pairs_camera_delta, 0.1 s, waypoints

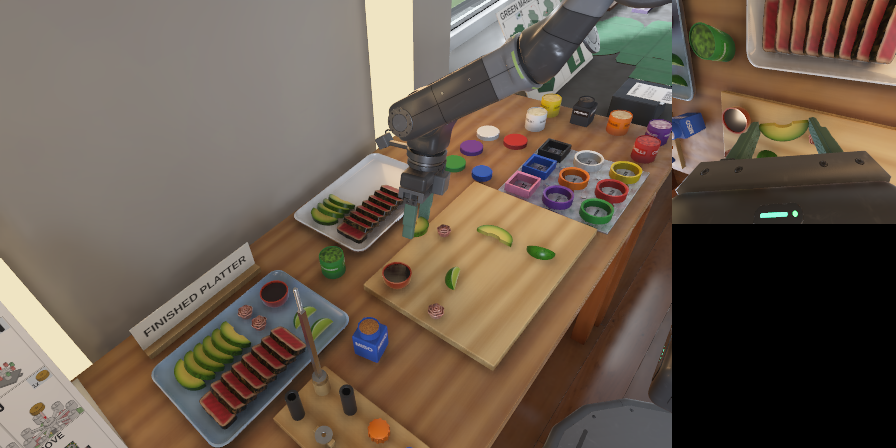R 155 -3 907, -3 85 53, 50 -44 74, 70. Base. Camera 693, -12 -74 -67

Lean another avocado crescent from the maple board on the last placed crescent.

position x=-34 y=-27 z=+38 rotation rx=-4.9 ry=+26.0 rz=+18.3 grip=-1 | base forward=+1 left=+0 turn_left=+0.0
